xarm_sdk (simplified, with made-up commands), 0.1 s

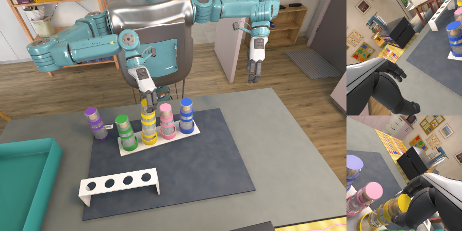R 494 -107 215, 9 -10 -99, 97 21 7, 42, tips 14 17 124, 21 73 125, 4 74 125. L 460 310 232, 0 0 -100, -94 35 0, 66, tips 15 -6 124, 21 -87 125, 4 -87 125. Base. Camera 1061 -136 734, -68 14 -72, 25 97 -5
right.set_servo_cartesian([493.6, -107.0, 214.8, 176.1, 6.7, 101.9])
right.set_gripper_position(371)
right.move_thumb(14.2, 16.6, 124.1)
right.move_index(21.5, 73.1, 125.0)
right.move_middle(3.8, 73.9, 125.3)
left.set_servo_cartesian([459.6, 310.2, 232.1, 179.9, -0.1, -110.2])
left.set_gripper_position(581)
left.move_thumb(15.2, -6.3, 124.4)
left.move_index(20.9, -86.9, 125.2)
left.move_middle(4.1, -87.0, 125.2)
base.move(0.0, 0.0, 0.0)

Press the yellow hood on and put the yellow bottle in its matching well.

right.set_servo_cartesian([482.3, -111.4, 203.0, 176.6, 7.3, 101.3])
right.set_gripper_position(238)
right.move_thumb(18.3, 57.1, 111.0)
right.move_index(20.2, 48.1, 117.4)
right.move_middle(4.9, 59.7, 121.2)
left.set_servo_cartesian([459.7, 310.4, 231.5, 179.9, -0.1, -110.2])
left.set_gripper_position(579)
left.move_thumb(15.0, -6.0, 124.4)
left.move_index(20.6, -87.4, 125.9)
left.move_middle(4.0, -86.4, 125.3)
